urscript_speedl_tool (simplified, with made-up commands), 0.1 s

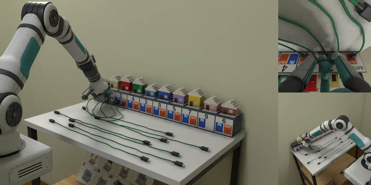R -151 470 1542, 33 85 42, -4 -43 90, 22, tips 0 13 125, -13 9 109, 11 15 146, 15 -19 82, -18 -6 146. Base. Camera 504, 0 27 96, 100 -2 0

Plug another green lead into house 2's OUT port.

speedl(in_tool([0.000, 0.000, 0.000, 0.00, 0.00, 0.00]), a=5)
rq_move(208)
set_thumb([0.000, 0.000, -0.014])
set_index([0.000, 0.000, 0.000])
set_middle([0.000, 0.000, 0.000])
set_ring([0.000, 0.000, 0.000])
set_little([0.000, 0.000, 0.000])
set_base([0.000, 0.000, 0.00])
